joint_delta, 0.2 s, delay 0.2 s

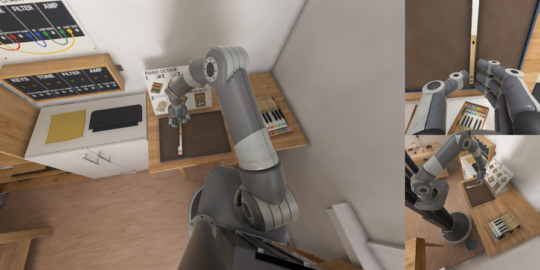R joints -32 58 20 90 -36 41 -56, 465 448 64, -1 5 -100, -33 94 5, 16, tips 0 -20 176, 30 18 178, 0 19 178, -30 18 178. Torso joints 911. Base. Camera 0 172 919, 42 11 -90, 25 -97 0

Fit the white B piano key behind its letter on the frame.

R494524493489498484508501t500500500i500500500m500500500r500500500 B500500500
